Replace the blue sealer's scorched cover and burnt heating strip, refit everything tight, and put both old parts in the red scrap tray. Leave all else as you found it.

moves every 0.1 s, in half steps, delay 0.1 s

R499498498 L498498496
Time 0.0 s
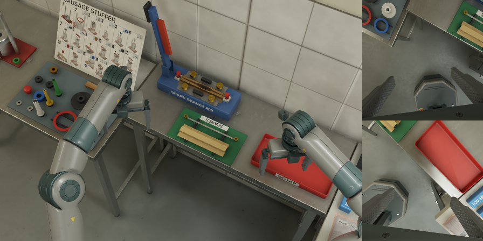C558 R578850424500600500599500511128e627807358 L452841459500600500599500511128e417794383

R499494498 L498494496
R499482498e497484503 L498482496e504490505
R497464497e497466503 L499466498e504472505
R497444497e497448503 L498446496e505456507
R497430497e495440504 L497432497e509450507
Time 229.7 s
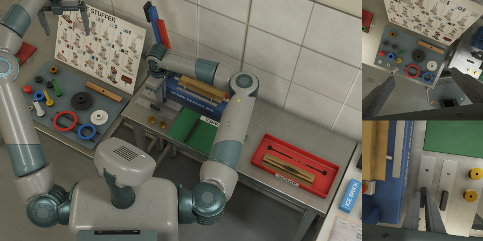C558 R475902532500600500450500413011e550832491 L398815542500600500600500501128e366769465

R532406493
R554390490
R580392488
R602402489
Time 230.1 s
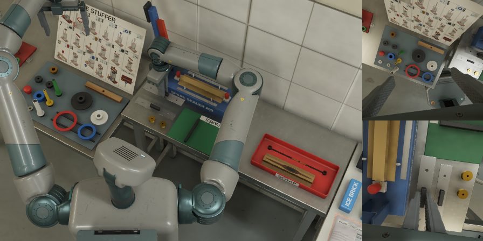C558 R481888531500600500450500413011e556824488 L398815542500600500600500501128e366769465

R619422493e583464454
R630440499
R635462510
R634482523
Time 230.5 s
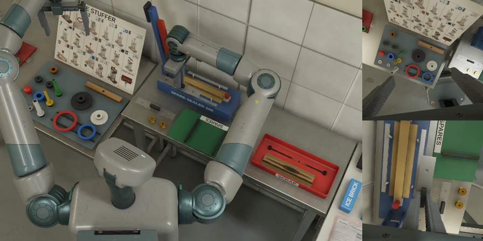C558 R500876530500600500450500413011e570819480 L398815541500600500600500501128e366769465

R621510544
R600534562
R564552564
R533554553
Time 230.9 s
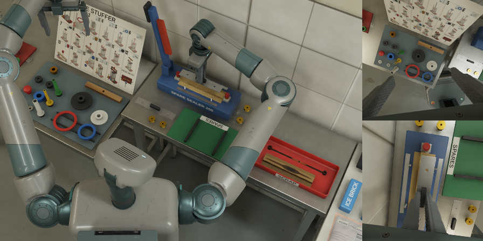C558 R519877538500600499450499413011e576822477 L398815541500600500600500501128e366769465

R510540533
R502520514
hold
hold
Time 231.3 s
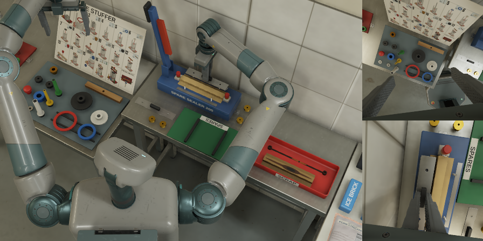C558 R521884543500600500450500413011e575825478 L398815542500600500600500501128e366769465

hold
hold
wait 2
R495496498
hold
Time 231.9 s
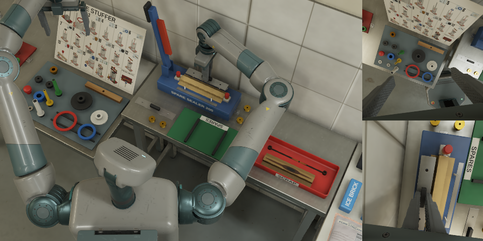C558 R521884544500600500450500413011e575825478 L398815542500600500600500501128e366769465

hold
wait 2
R499498498
R499502498
R499506498
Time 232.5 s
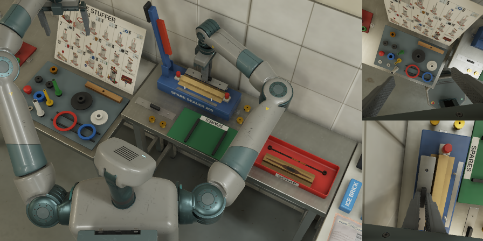C558 R521884544500600500450500413011e575825478 L398815541500600500600500501128e366769465

R499510498
R499508498
hold
hold
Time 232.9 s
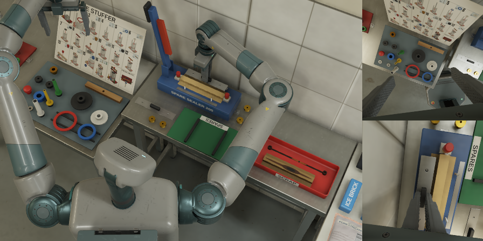C558 R521886544500600500450500413011e575826478 L398815542500600500600500501128e366769465

hold
R499508498
R499516498
R499520498
R499516498500500500510
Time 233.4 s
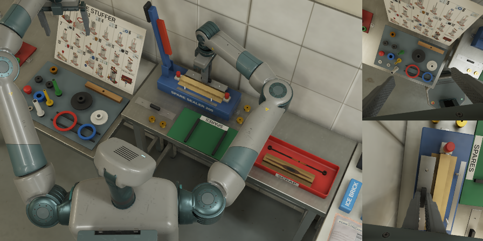C558 R521888544500600500450500413011e575827478 L398815542500600500600500501128e366769465

R499508498500500500509
hold
hold
hold
hold
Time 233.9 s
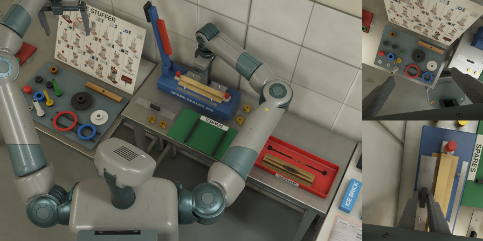C558 R521890544500600500450500413020e575828479 L398815542500600500600500501128e366769465

R498492496
R498486496
R498478496
R496472495
R479464487
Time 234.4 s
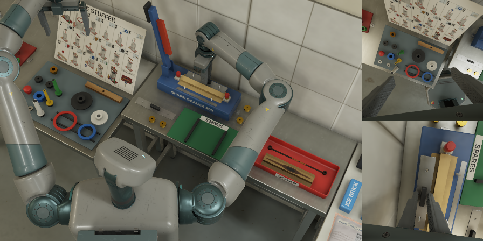C558 R521887544500600500450500413020e575827478 L398815541500600500600500501128e366769465

R454458478e480474509
R419462463
R391472453
R371490442500500500500
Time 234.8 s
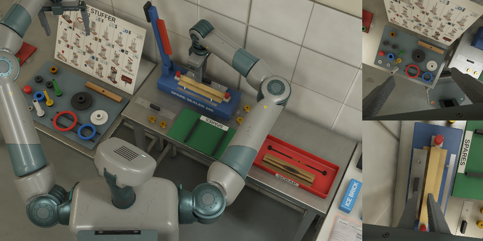C558 R510881539500600500450500413020e571823480 L398815541500600500600500501128e366769465

R364502441
R363512439
R366520440
R370530440
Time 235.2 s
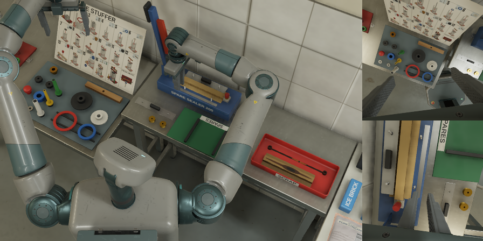C558 R489883530500600500450500413020e561822486 L398815542500600500600500501128e366769465

R378542443e423512533
R400552454e436522527
R429554467
R461540480
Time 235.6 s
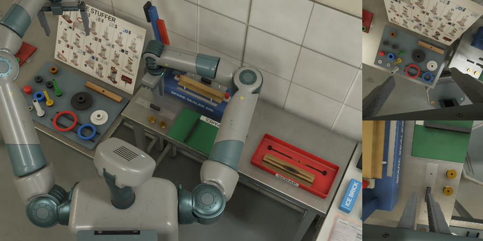C558 R471891522501600500450500413020e550825490 L398815541500600500600500501128e366769465

R483522490
hold
hold
hold
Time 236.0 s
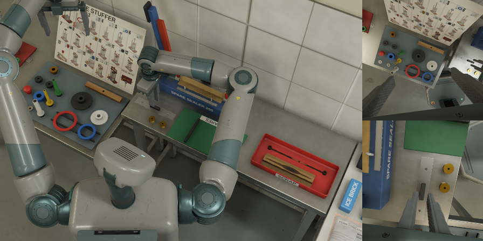C558 R469894521500600500450500413020e548827491 L398815541500600500600500501128e366769465

hold
hold
hold
R504498498
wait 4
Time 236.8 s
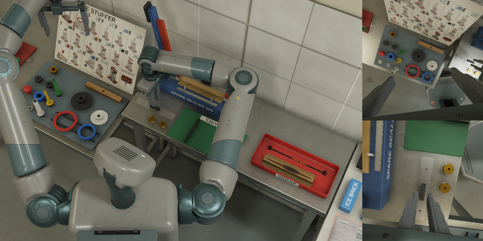C558 R469894521500600500450500413020e549827491 L398815541500600500600500501128e366769465

R501520497
R501538497
R501550497
R502544499
R502532499
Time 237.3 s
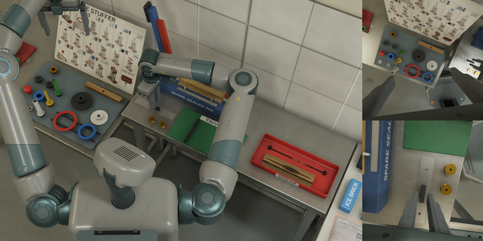C558 R469899521500600500450500413020e549831491 L398815542500600500600500501128e366769465

R499520498
R499512498
hold
hold
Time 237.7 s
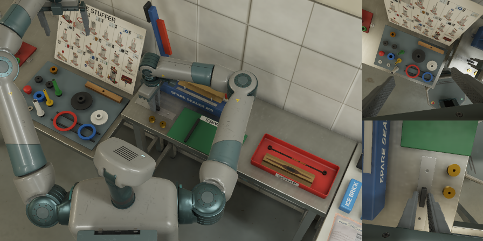C558 R469903521500600500450500413020e549832491 L398815541500600500600500501128e366769465

hold
R501500497500500500480
hold
hold
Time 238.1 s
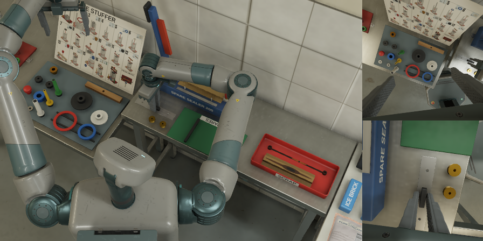C558 R469903521500600500450500413011e549832491 L398815541500600500600500501128e366769465

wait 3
R501492497
R501482497
R509462501
R520440502
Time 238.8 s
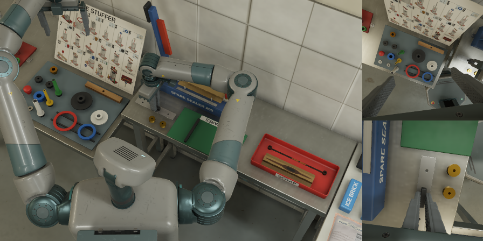C558 R470901521500600500450500413011e549831491 L398815542500600500600500501128e366769465

R546424506
R571416509
R594420512
R609428517
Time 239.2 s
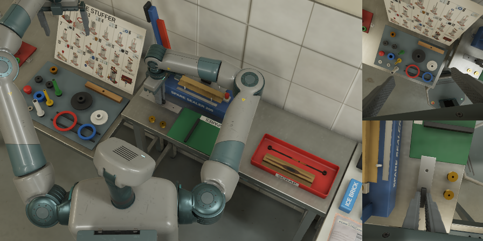C558 R479889523500600500450500413011e557825488 L398815541500600500600500501128e366769465

R620442516500500500500
R623452519e581482455
R624466517e578488454
R618482517
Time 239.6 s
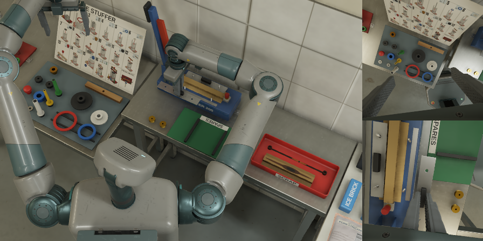C558 R498881526499600500450500413011e570822481 L398815542500600500600500501128e366769465

R597504513
R571520509
R541522504
hold
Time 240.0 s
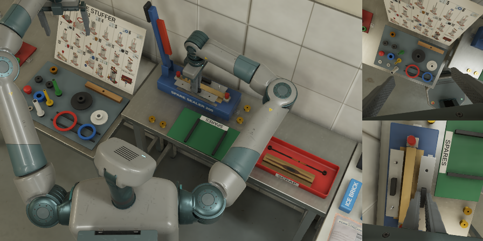C558 R512883528499600500450499413011e578824476 L398815542500600500600500501128e366769465

hold
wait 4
R497498497
hold
hold
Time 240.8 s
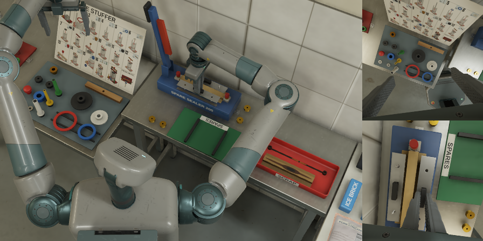C558 R513884528500600500450500413011e579824475 L398815542500600500600500501128e366769465

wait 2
R499500498
R499502498
R499506498
R499510498
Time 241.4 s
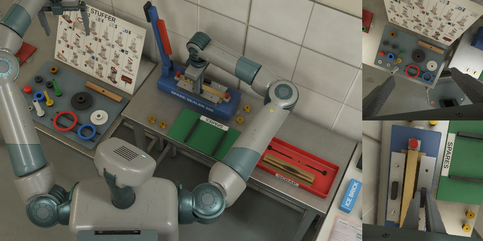C558 R512884528500600500450500413011e579825475 L398815542500600500600500501128e366769465

hold
hold
hold
hold
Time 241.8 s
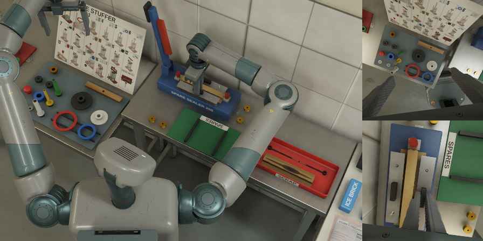C558 R512886528500600500450500413011e579825476 L398815542500600500600500501128e366769465

R499508498
R499518498
R499520498
R499514498500500500510
R499506498500500500509
